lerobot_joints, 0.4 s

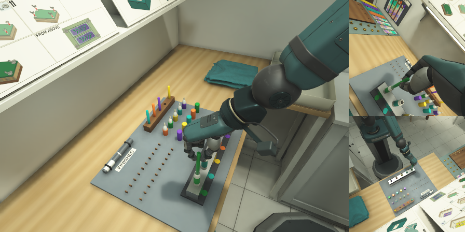R joints -19 23 124 -7 0, 537 181 978, 3 1 -100, 94 33 3, 0, tips 15 35 124, 16 56 125, 7 45 63. Torso joints 682. Camera 434 451 1383, 38 -62 -68, -87 -49 -4
{"j1.pos": -19.1, "j2.pos": 23.3, "j3.pos": 124.4, "j4.pos": -6.6, "j5.pos": -0.2, "grip.pos": 0, "thumb_x.pos": 15.2, "thumb_y.pos": 35.2, "thumb_z.pos": 123.7, "index_x.pos": 16.1, "index_y.pos": 55.5, "index_z.pos": 125.1, "middle_x.pos": 6.8, "middle_y.pos": 44.9, "middle_z.pos": 62.6, "t1.pos": 681.9}

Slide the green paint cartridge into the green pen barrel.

{"j1.pos": -19.1, "j2.pos": 23.0, "j3.pos": 124.4, "j4.pos": -6.3, "j5.pos": -0.1, "grip.pos": 2, "thumb_x.pos": 15.2, "thumb_y.pos": 33.1, "thumb_z.pos": 123.8, "index_x.pos": 16.2, "index_y.pos": 57.9, "index_z.pos": 125.5, "middle_x.pos": 6.8, "middle_y.pos": 44.4, "middle_z.pos": 63.2, "t1.pos": 681.9}
